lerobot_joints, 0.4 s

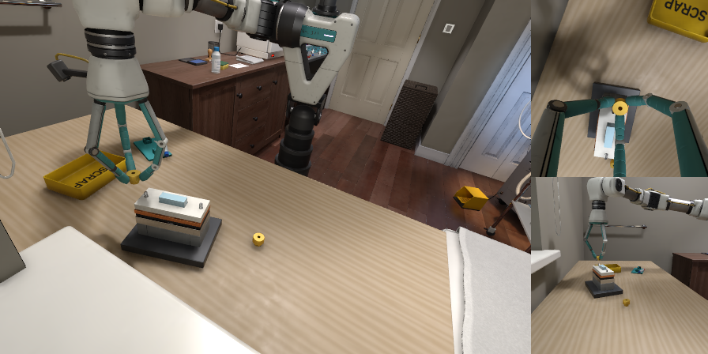R joints 108 27 -99 74 100 -89 -125, 731 -162 914, 0 0 -100, -99 15 0, 19, tips 0 -14 199, 14 9 199, -14 9 199. Torso joints 257. Base. Camera 1042 173 1214, -80 -22 -55, -35 93 14
{"j1.pos": 108.1, "j2.pos": 27.1, "j3.pos": -99.0, "j4.pos": 74.1, "j5.pos": 100.1, "j6.pos": -88.7, "j7.pos": -125.1, "grip.pos": 11, "thumb_x.pos": 0.0, "thumb_y.pos": -14.4, "thumb_z.pos": 199.0, "index_x.pos": 13.9, "index_y.pos": 9.0, "index_z.pos": 199.2, "middle_x.pos": -14.5, "middle_y.pos": 8.9, "middle_z.pos": 198.8, "t1.pos": 256.9, "forward.pos": 0.0, "left.pos": 0.0, "turn_left.pos": 0.0}

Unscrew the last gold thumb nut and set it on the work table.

{"j1.pos": 102.7, "j2.pos": 34.8, "j3.pos": -101.1, "j4.pos": 76.3, "j5.pos": 96.2, "j6.pos": -83.2, "j7.pos": -138.4, "grip.pos": 2, "thumb_x.pos": 0.0, "thumb_y.pos": -2.8, "thumb_z.pos": 195.2, "index_x.pos": -4.4, "index_y.pos": 0.8, "index_z.pos": 192.2, "middle_x.pos": 3.5, "middle_y.pos": -1.1, "middle_z.pos": 191.8, "t1.pos": 256.6, "forward.pos": -0.1, "left.pos": 0.0, "turn_left.pos": 0.0}
